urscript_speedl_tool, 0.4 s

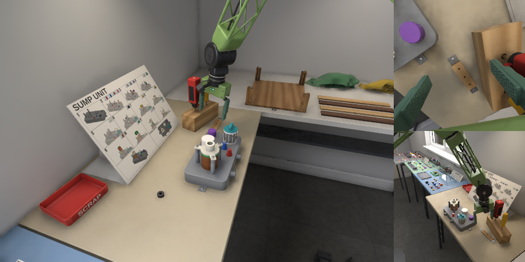R 57 448 861, -9 99 7, -79 -12 60, 104. Camera 546, -1 53 85, 100 2 0

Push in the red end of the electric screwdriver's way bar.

speedl(in_tool([0.001, 0.006, 0.006, 0.00, 0.00, 0.00]), a=5)
rq_move(0)
